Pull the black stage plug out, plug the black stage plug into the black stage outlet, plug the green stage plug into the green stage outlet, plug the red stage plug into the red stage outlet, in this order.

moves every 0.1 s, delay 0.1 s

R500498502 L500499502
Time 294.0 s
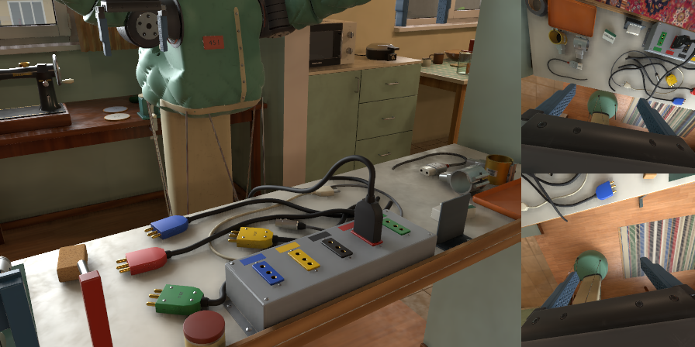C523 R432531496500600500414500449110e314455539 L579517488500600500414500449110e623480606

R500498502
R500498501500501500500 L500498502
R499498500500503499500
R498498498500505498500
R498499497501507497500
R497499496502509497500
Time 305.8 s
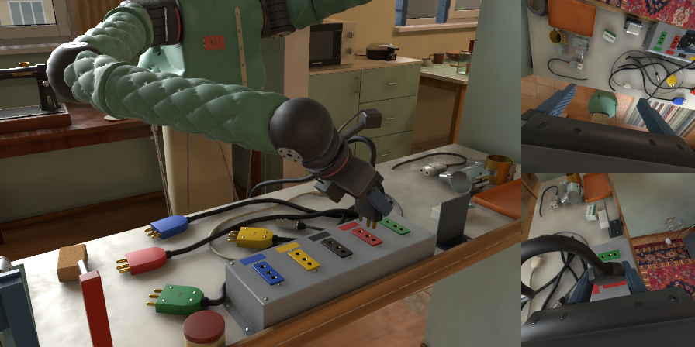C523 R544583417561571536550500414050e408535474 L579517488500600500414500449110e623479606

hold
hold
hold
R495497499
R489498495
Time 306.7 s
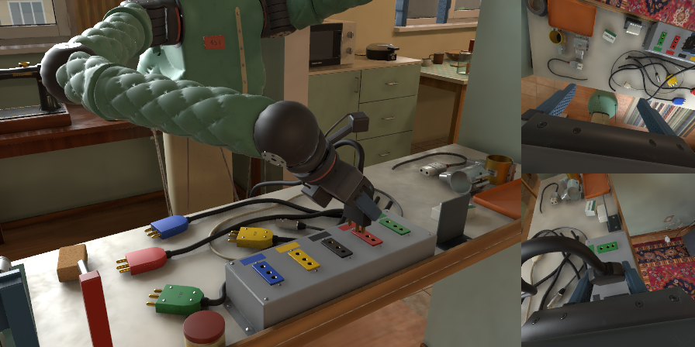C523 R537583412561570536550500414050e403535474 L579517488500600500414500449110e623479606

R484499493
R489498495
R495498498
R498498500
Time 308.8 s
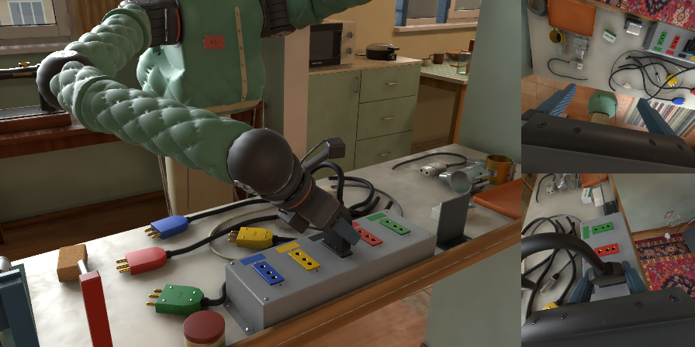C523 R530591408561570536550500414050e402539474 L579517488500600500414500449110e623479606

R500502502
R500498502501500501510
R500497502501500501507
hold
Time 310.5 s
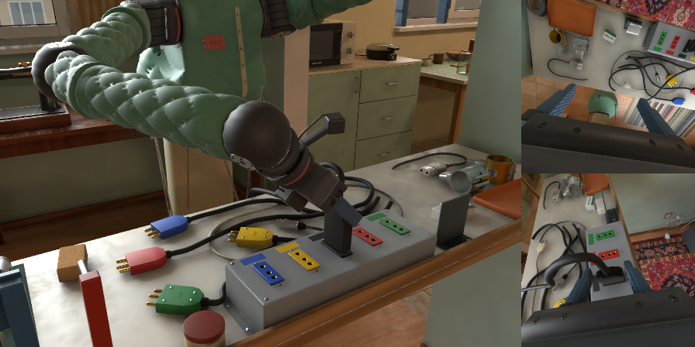C523 R529581408561571536550501414047e400534474 L579517487500600500414500449110e623479606

R500498502500500500490
R500498502500500500490
R500500502500500500490
R500505502
R500509502500500501500
R500513502
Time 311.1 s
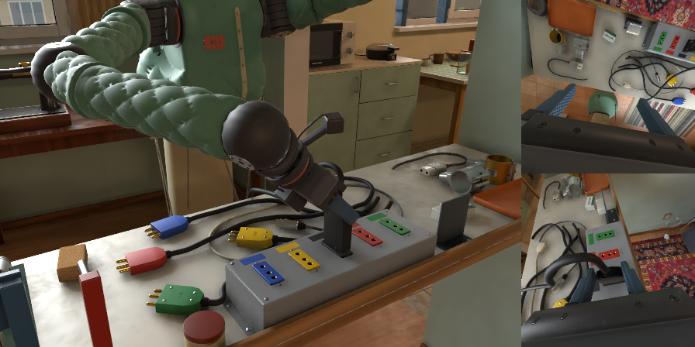C523 R529581408561570536550501414046e401535474 L579517488500600500414500449110e623479606

R500515502499500502500
R500516501
R500516501
hold
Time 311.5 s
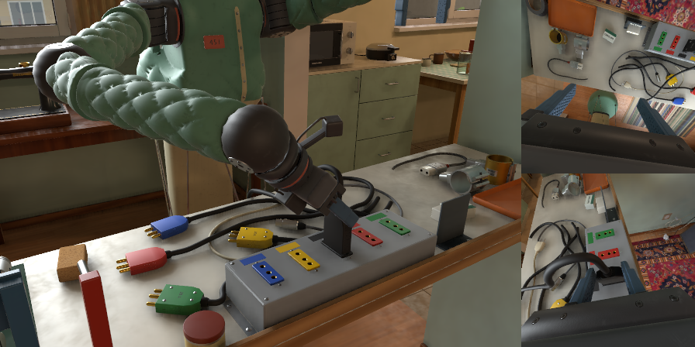C523 R529582408561570537550501414046e402536474 L579517488500600500414500449110e623480606

R500511502
R500506502499500501500
R500502502
R500499502500500500500
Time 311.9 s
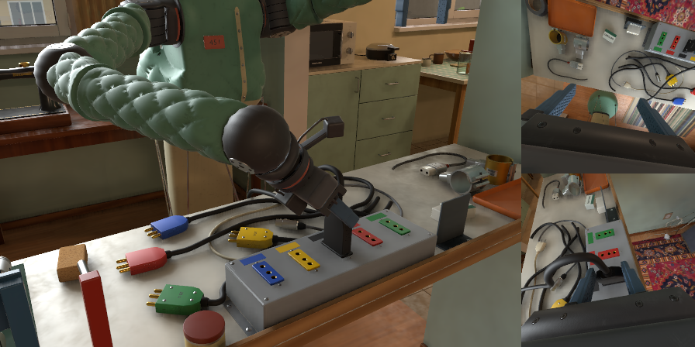C523 R529582408561570537550501414046e401536474 L579518487500600500414500449110e623480605

R500497502
hold
hold
hold
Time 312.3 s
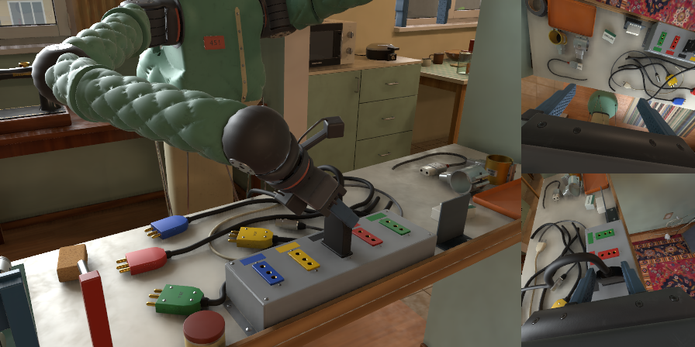C523 R529582408561570537550502414046e401535474 L579517487500600500414500449110e623479606

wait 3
R500496502
hold
hold
R500496502500500500524 L501497502
L501496502
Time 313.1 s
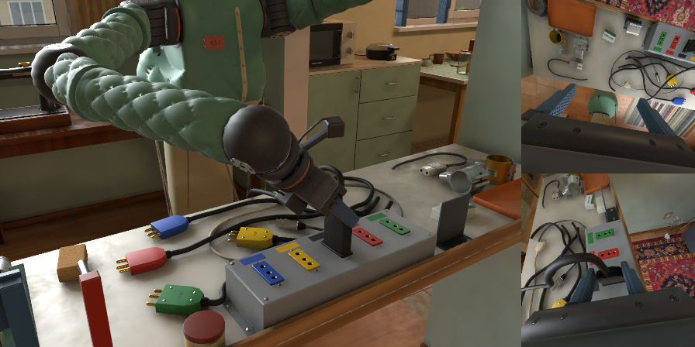C523 R529582408561570537550501414046e401535474 L579517487500600500414500449110e623479606

R499497502 L502494502
R499496502500500500523 L503492501
R494493499 L504490501
R489487494500500500497 L505490500
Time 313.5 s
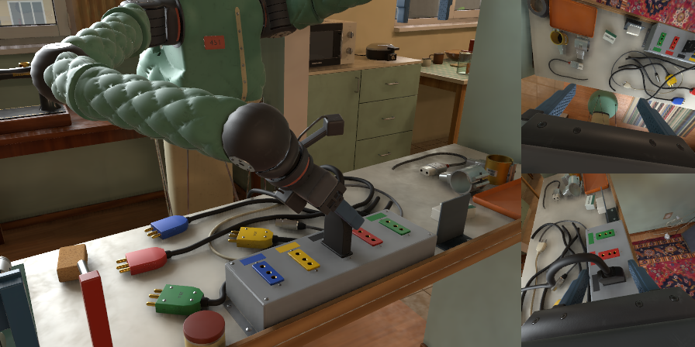C523 R528581408561570537550501414069e400535474 L580514487500600500414500449110e623478606

R481481489498502503500 L506488500
R476479486495504507500e501481499 L507485500
R470486485491508516500 L507483501
R466496484488513524496 L507482501
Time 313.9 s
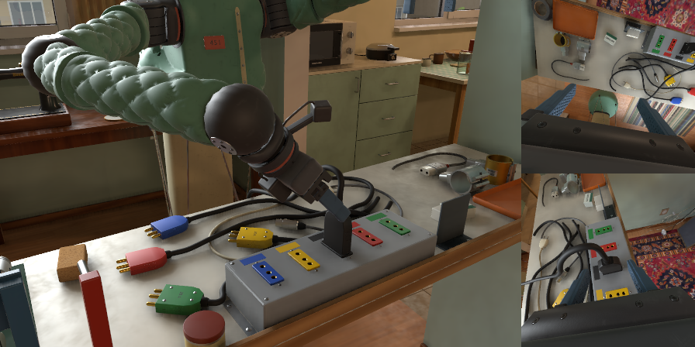C523 R518575402554579528545501411067e394526474 L583509486500600500414500449110e622476606

R463505484487515528500 L508481501
R461511485488515530500 L509481500
R462515487490515531500 L509481499
R462516488492515532500 L509481499
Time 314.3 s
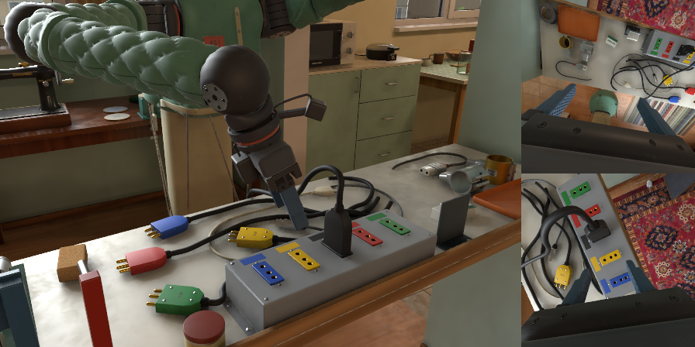C523 R502579395520598505523501403063e393512474 L587501486500600500414500449110e621474606

R463517490494515532500 L509480500e491493490
R463516492496515532500 L509480500
R464516495497515532500 L509480500
R465517497499515532500 L508482501
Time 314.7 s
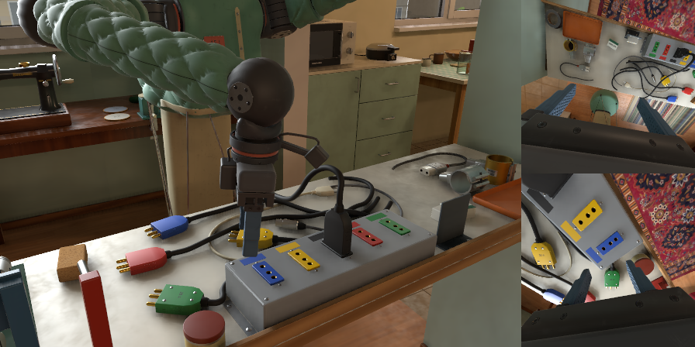C523 R485587391474597500500500400063e405508474 L590493485500600500414500449110e619470605

R469517500501513529500 L508482500
R474516502502511524500 L507482500
R481515504501507515500 L507482500
R488512504 L506484501e489491490
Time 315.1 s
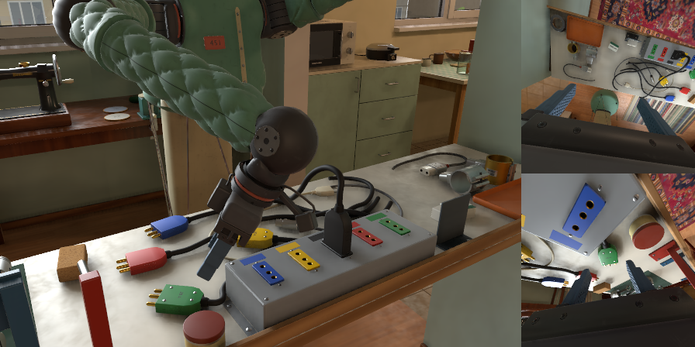C523 R475594390446584508485500401063e418512474 L593487484500600500414500449110e617467604

R492508504500500502500 L505485502e488488492
R496503503 L504486502e489491491
L505489501e491497488
R501499502 L505492500
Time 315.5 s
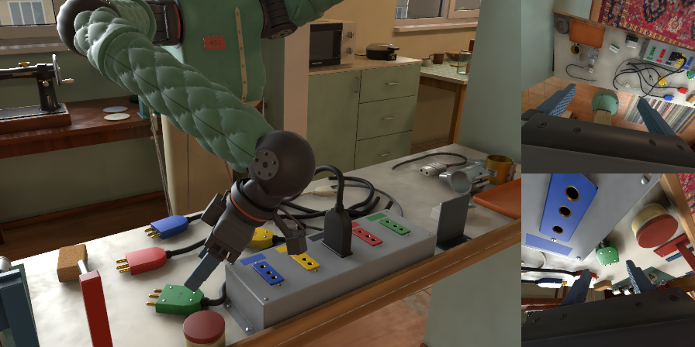C523 R472597391443582509484500401063e417513474 L595481484500600500414500449110e614461605

L503494500
L502496501
hold
hold
